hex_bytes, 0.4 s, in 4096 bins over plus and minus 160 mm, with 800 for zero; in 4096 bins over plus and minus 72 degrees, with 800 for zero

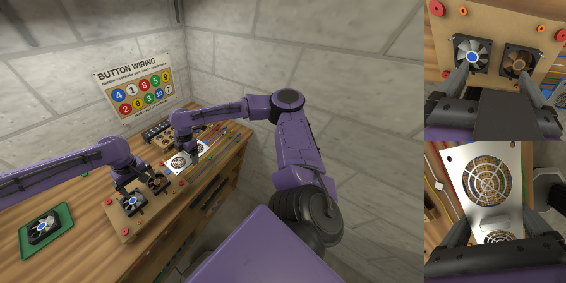R -110 514 396, 0 100 0, 74 0 -67, 87. L -276 509 255, 0 100 -1, 68 1 74, 94. Base. Camera 631, 0 72 69, 100 0 0

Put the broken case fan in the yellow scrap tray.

96B8308058008008002D88149E7819800800800000800800800
